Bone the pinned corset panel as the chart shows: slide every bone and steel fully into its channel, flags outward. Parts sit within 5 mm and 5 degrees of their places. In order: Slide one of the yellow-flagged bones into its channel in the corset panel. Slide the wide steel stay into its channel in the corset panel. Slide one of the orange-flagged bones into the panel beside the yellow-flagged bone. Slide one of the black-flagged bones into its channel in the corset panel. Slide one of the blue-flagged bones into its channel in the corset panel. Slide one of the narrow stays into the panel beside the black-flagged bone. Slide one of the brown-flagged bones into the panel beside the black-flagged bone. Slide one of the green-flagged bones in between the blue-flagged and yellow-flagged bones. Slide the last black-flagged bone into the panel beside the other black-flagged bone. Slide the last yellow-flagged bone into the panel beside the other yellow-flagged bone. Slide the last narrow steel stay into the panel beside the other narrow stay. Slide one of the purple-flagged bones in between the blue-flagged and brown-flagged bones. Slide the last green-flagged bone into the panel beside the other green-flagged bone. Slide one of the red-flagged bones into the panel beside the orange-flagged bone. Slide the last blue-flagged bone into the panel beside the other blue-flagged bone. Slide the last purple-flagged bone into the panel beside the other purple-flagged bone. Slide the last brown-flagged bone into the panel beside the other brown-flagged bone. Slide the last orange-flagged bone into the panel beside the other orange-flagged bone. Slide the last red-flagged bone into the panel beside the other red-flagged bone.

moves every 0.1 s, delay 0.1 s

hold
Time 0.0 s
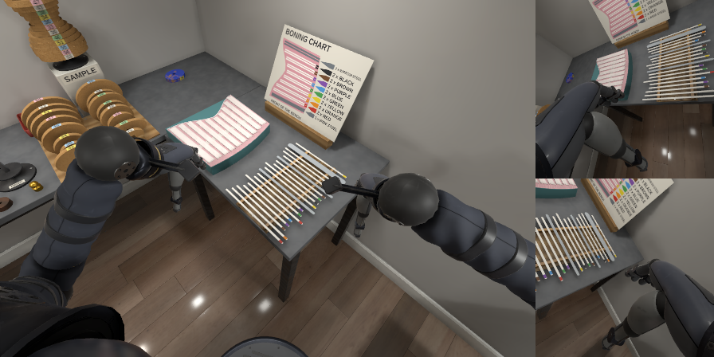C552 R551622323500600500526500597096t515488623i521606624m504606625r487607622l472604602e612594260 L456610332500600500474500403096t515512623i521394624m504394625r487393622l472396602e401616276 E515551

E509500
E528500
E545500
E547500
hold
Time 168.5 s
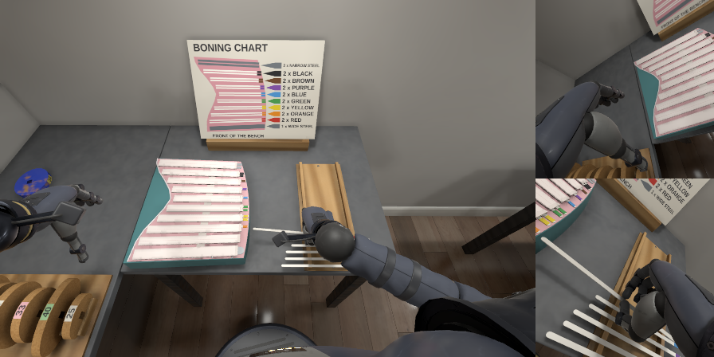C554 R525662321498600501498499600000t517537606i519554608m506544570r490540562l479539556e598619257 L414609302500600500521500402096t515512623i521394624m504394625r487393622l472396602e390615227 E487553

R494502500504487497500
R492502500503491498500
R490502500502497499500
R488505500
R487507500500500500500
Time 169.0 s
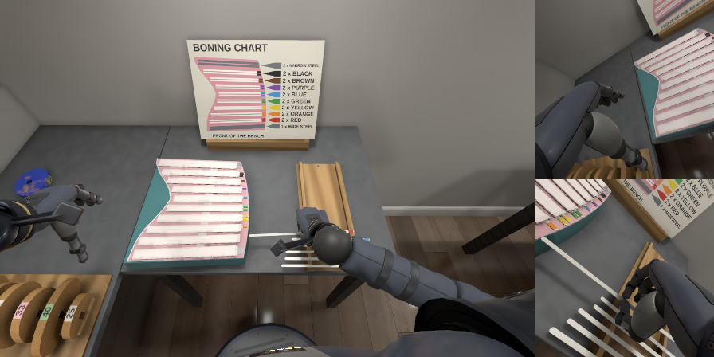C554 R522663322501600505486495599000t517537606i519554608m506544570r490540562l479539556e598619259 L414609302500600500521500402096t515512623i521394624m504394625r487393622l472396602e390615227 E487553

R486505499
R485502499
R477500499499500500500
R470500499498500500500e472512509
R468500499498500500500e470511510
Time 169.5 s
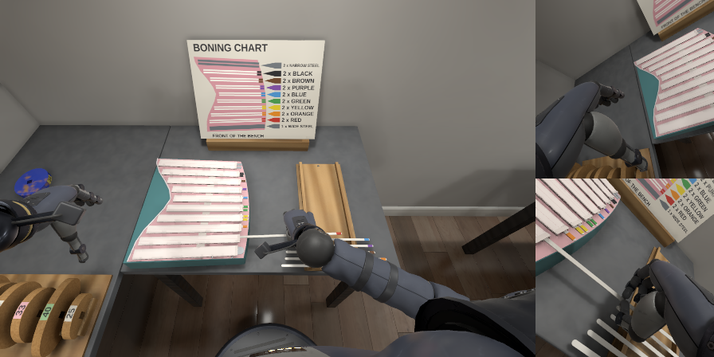C554 R511665321501600504486496599000t517537606i519554608m506544570r490540562l479539556e586625261 L414609302500600500521500402096t515512623i521394624m504394625r487393622l472396602e390615227 E487553

R469501500498500500500e471510508
R470501499498500500500
R471500499498500500500
R470500499
R470500499499500500500
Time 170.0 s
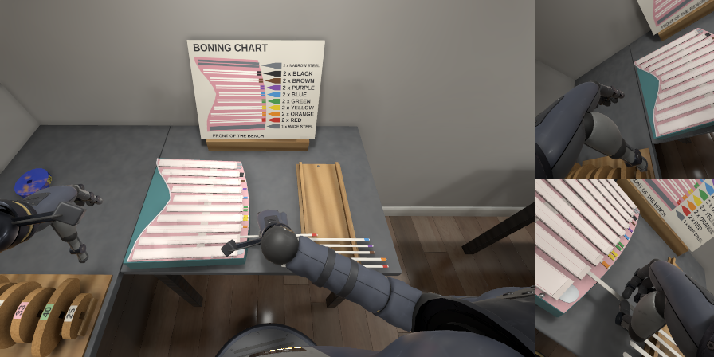C554 R497666321502600500486500599000t517537606i519554608m506544570r490540562l479539556e573629264 L414609302500600500521500402096t515512623i521394624m504394625r487393622l472396602e390615227 E487553

R481500499
R494499500
hold
hold
hold
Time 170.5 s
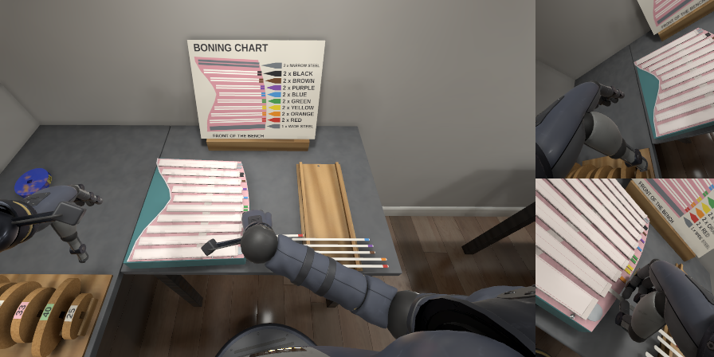C554 R488666321502600499486501599000t517536606i519554608m506544570r490540562l479539556e565630265 L414609302500600500521500402096t515512623i521394624m504394625r487393622l472396602e390615227 E487553

hold
R501500500t500499500i500501500
Rt500498500i500503500
Rt500497500
hold
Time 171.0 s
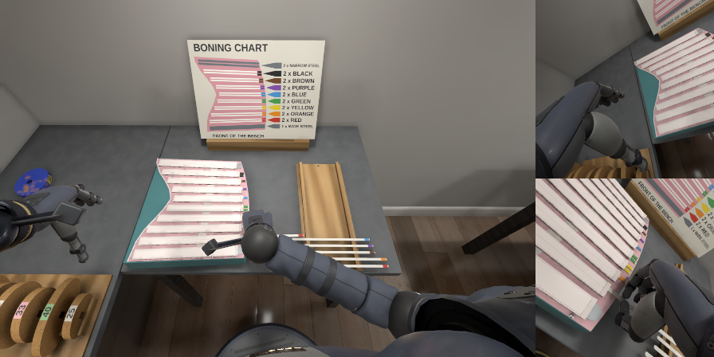C554 R489666321502600499486501599000t517536606i519555607m506544570r490540562l479539556e565630265 L414609302500600500521500402096t515512623i521394624m504394625r487393622l472396602e390615227 E487553

Rt500501500i499502500m500500502r500500501l500500501
R504499500t500501500i499502500r500500502l500500502
R510498500499500500500m500500502
R522495501494502500500m500500502r500500502l500500502
R534494502489504500500m500500502r500500502e521494504
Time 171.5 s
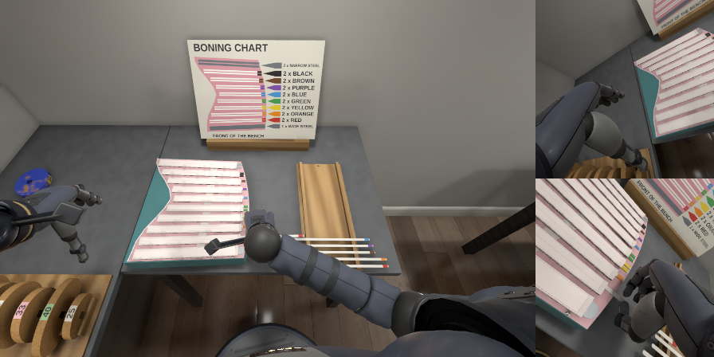C554 R491665321502600499486501599001t517535606i518558608m506543572r490540564l478539558e567630265 L414609302500600500521500402096t515512623i521394624m504394625r487393622l472396602e390615227 E487553

R544495500487505499500m500500502l501500501e529492503
R550498498488504499500
R552500496489503499500
R551501496490504500500
R545502496490504500500
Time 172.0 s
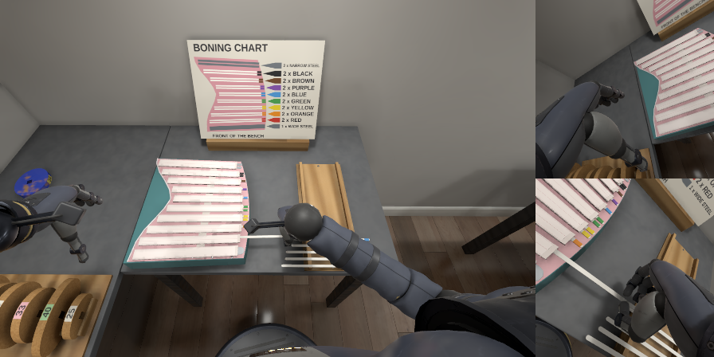C554 R514663319502598478493522597001t517535606i518559608m506543574r490540566l479539559e583626264 L414609302500600500521500402096t515512623i521394624m504394625r487393622l472396602e390615227 E487553

R537502496492503499500
R520504498495501499500
R504507500
R492506500
R484502500
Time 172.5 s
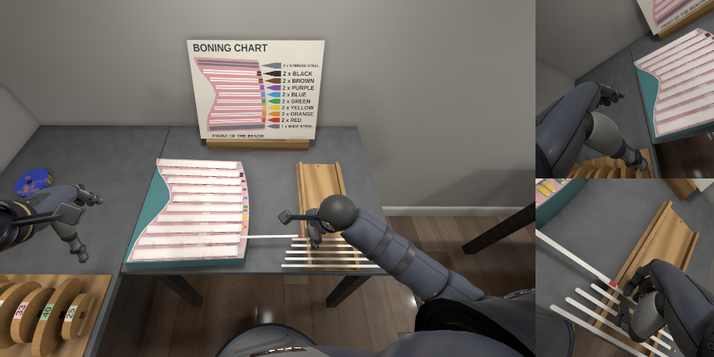C554 R529665317501594467497533594001t517535606i518559608m506543574r490540566l479539559e593621261 L414609302500600500521500402096t515512623i521394624m504394625r487393622l472396602e390615227 E487553

R473500499
R463499499
R458499498
R457498498e465509513
R457498499
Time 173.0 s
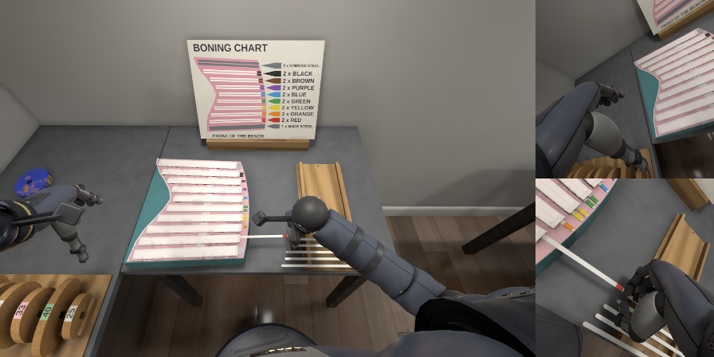C554 R514666317501594467497533594001t517535606i518559608m506543574r490540566l479539559e580627265 L414609302500600500521500402096t515512623i521394624m504394625r487393622l472396602e390615227 E487553

R458499499
R462499498
R467499499e475500513
R475498499e486496517
R483497499e491497512
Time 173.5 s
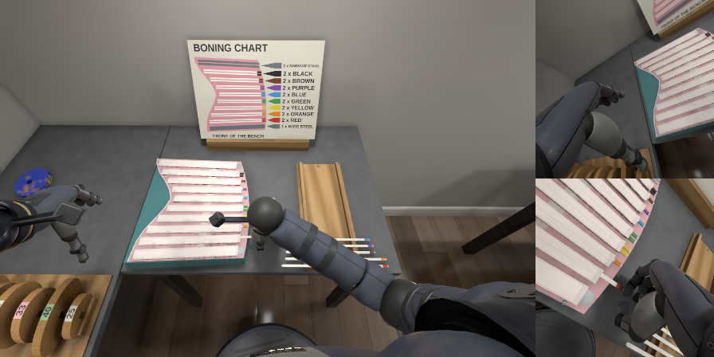C554 R492665316501594467497533594001t517535606i518559608m506543574r490540566l479539559e562629271 L414609302500600500521500402096t515512623i521394624m504394625r487393622l472396602e390615227 E487553

R490498499
R494498500
R495499500
R495501500
hold
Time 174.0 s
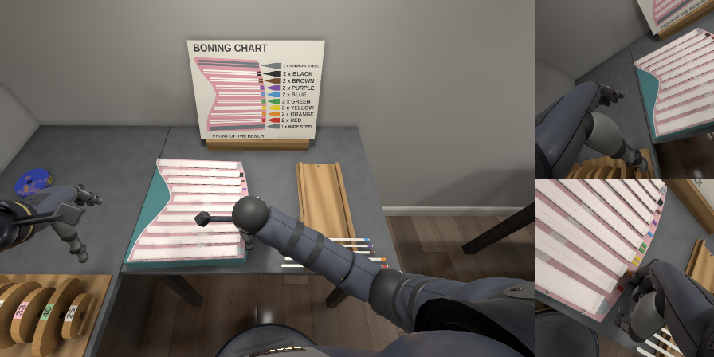C554 R486664316501594467498533594001t517535606i518559608m506543574r490540566l479539559e558628275 L414609302500600500521500402096t515512623i521394624m504394625r487393622l472396602e390615227 E487553

hold
Ri500501501
hold
R501501499500500500500
R505498499502500500500
R513495499503501500500i499501501
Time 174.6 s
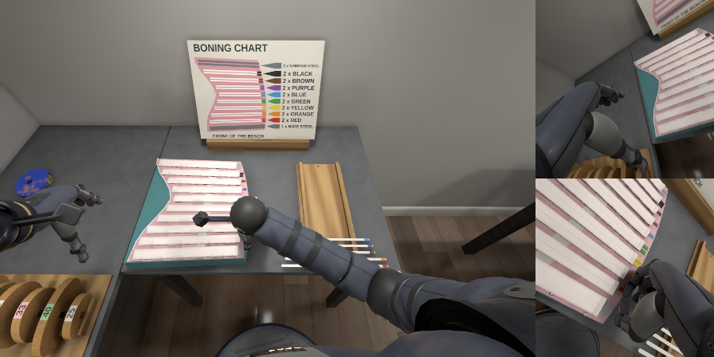C554 R486664316501595467498533594001t517535606i519558608m506543574r490540566l479539559e557628275 L414609302500600500521500402096t515512623i521394624m504394625r487393622l472396602e390615227 E487553

R528495501505501500500
R541497503506501500500i500500499
R549501503505501500500i500500499
R551503504505501500500e550489488
R551504504505501500500
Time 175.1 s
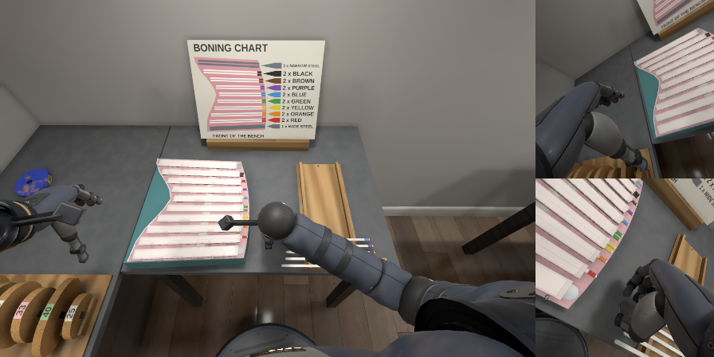C554 R502663317500597476499524597001t517535606i518559608m506543574r490540566l479539559e573627270 L414609302500600500521500402096t515512623i521394624m504394625r487393622l472396602e390615227 E487553

R551504504506501500500
R550505504506501500500
R550506504505501500500
R549509504504501500500
R545510504503500500500e537472488
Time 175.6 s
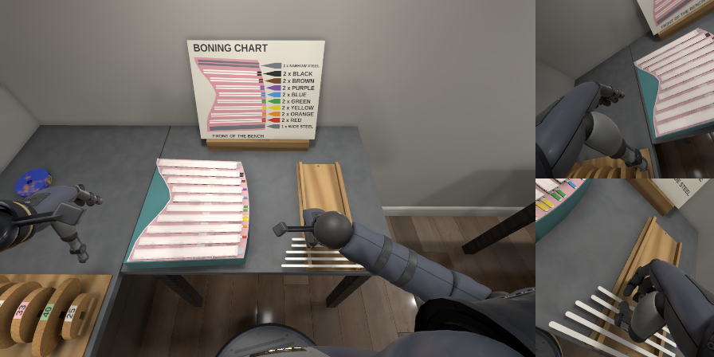C554 R530665320500599486501514599001t517535606i518559608m506543574r490540566l479539559e600617261 L414609302500600500521500402096t515512623i521394624m504394625r487393622l472396602e390615227 E487553

R533510503502500500500e526478494
R520508502
R509504501
hold
hold
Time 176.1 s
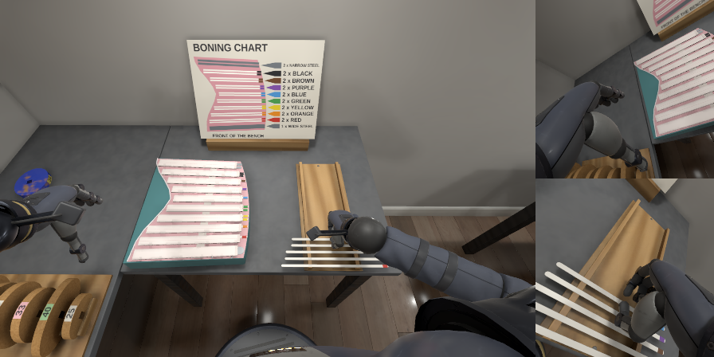C554 R545669321499599489501511599001t517535606i518559608m506543574r490540566l479539559e612607257 L414609302500600500521500402096t515512623i521394624m504394625r487393622l472396602e390615227 E487553

hold
R500506499
R500511499501501499500
R500511499
R500507500502500500500
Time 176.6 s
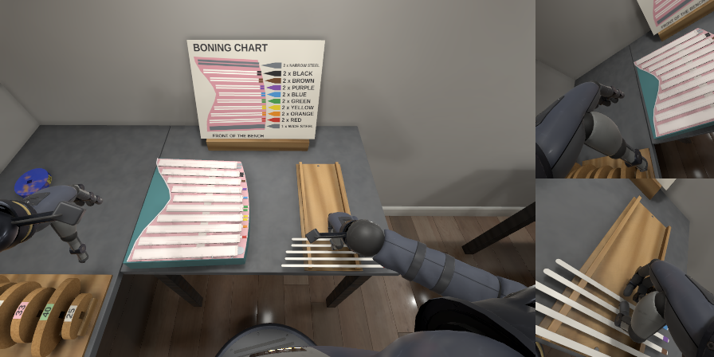C554 R545673321500599490502510599001t517535606i518559608m506543574r490540566l479539559e611608256 L414609302500600500521500402096t515512623i521394624m504394625r487393622l472396602e390615227 E487553

R500503503508500500500
R500500504513500500500
R500499502510500500500t500500501
R500500500505500500500
hold
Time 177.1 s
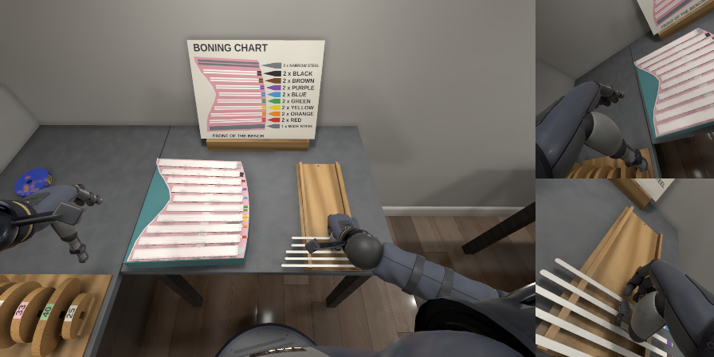C554 R545673323500600504502496600001t517535606i518559608m506543574r490540566l479539559e610609252 L414609302500600500521500402096t515512623i521394624m504394625r487393622l472396602e390615227 E487553

hold
Ri500499500
Rt500504500i500495500
hold
Ri501495500
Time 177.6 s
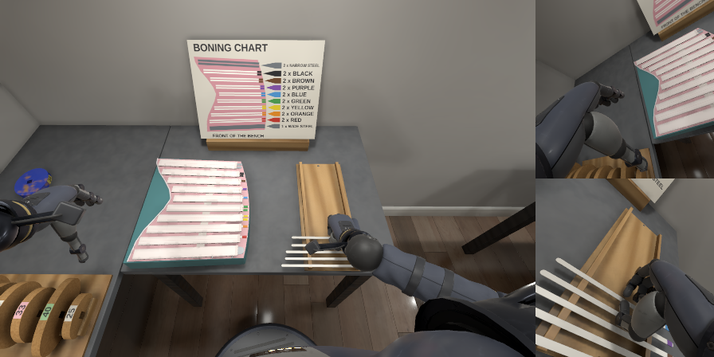C554 R545673323500600504502496600000t517537606i518557608m506543574r490540566l479539559e610610251 L414609302500600500521500402096t515512623i521394624m504394625r487393622l472396602e390615227 E487553

Rt500497500i500499500
Rt500499499i500498499m500500499r500500499l500500499
Rm500500497r500500498l500500498
R500498500t500501500i500498499r500500497
R500495500m500500497l500500498
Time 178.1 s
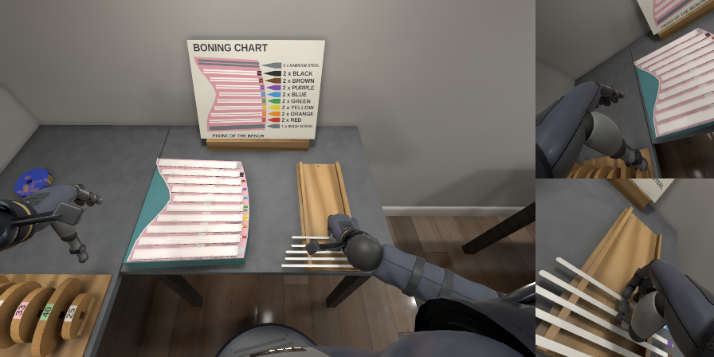C554 R545673323500600504502496600000t517537606i519555608m506543572r490540564l479539558e610610251 L414609302500600500521500402096t515512623i521394624m504394625r487393622l472396602e390615227 E487553

R499487502
R496478505t500502499
R486476514499500500500
R473480525r500501499e478516527
R464487533498500501500
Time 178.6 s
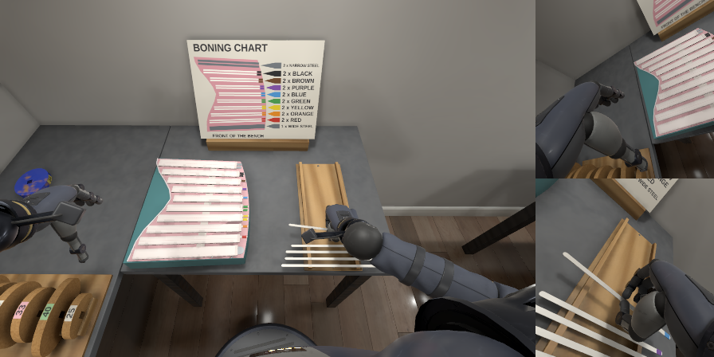C554 R539664329500600504502496600000t517537606i519554608m507543570r490541562l478539556e606612258 L414609302500600500521500402096t515512623i521394624m504394625r487393622l472396602e390615227 E487553

R461494537
R462499536498500500500
R464500533
R471500526499500501500
R481500518
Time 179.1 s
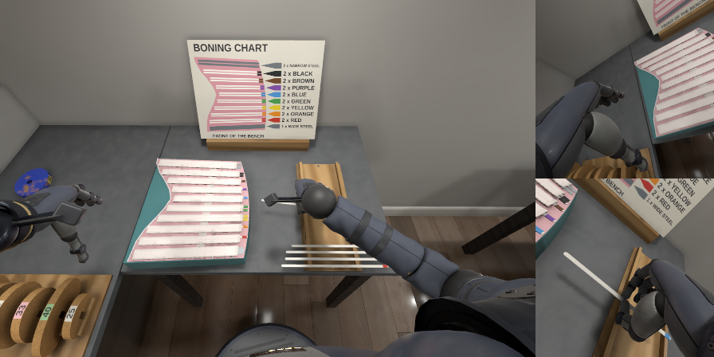C554 R520662347499600500502500600000t517537606i519554608m507543570r490541562l478539556e585622274 L414609302500600500521500402096t515512623i521394624m504394625r487393622l472396602e390615227 E487553

R491500509
R497500503
hold
hold
R500500500500499500500
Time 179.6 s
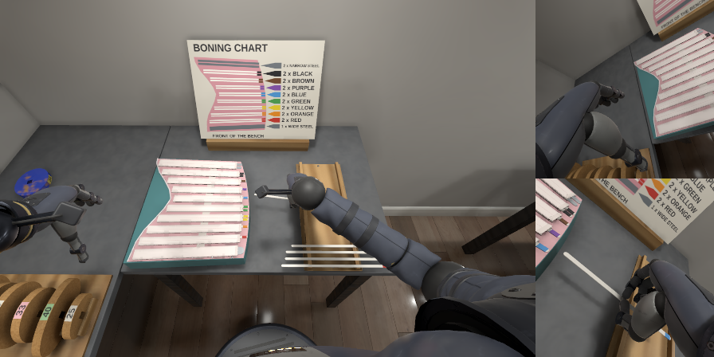C554 R517663349499600500502500600000t517537606i519554608m507543570r490541562l478539556e582622276 L414609302500600500521500402096t515512623i521394624m504394625r487393622l472396602e390615227 E487553

R497500500502492498500
R494501500503487496500e507494507
R492502500502490497500
R490502500
R488505500
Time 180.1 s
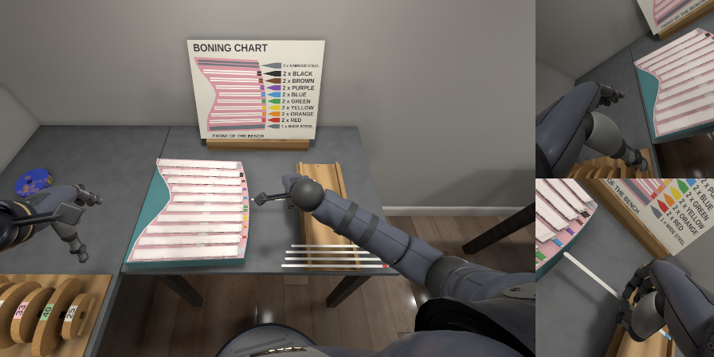C554 R514663349503600503488497599000t517537606i519554608m507543570r490541562l478539556e583621278 L414609302500600500521500402096t515512623i521394624m504394625r487393622l472396602e390615227 E487553

R487507500
R486505500
R484502500
R478501500
R469500501499500500500
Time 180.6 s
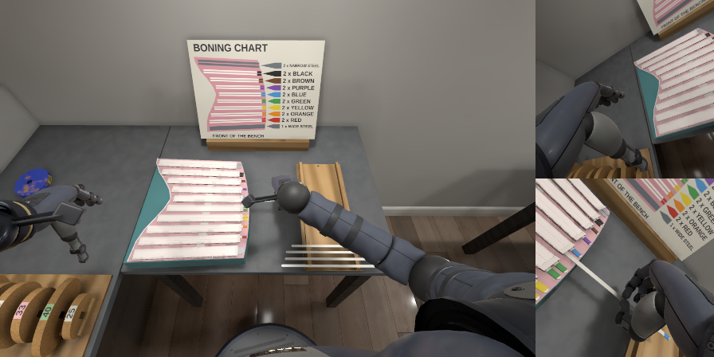C554 R507665349503600503488497599000t517537606i519554608m507543570r490541562l478539556e577623279 L414609302500600500521500402096t515512623i521394624m504394625r487393622l472396602e390615227 E487553

R463500501
R462500500499500500500
R471500500499500500500
R483500500
R492500500
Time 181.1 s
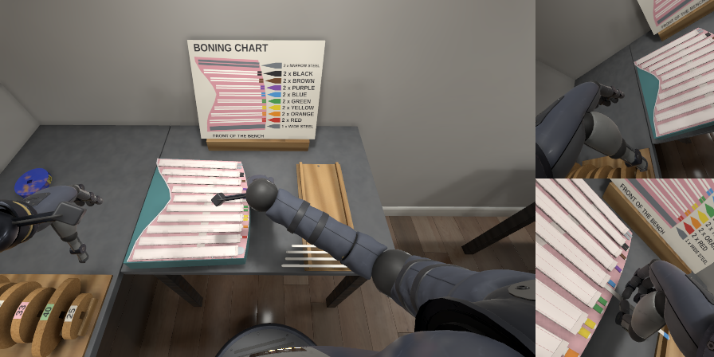C554 R490666350503600501488499599000t517537606i519554608m507543570r490541562l478539556e562625283 L414609302500600500521500402096t515512623i521394624m504394625r487393622l472396602e391615227 E487553

Re499498504
hold
hold
R500500500499500500500i500499500
R501500500t500501500
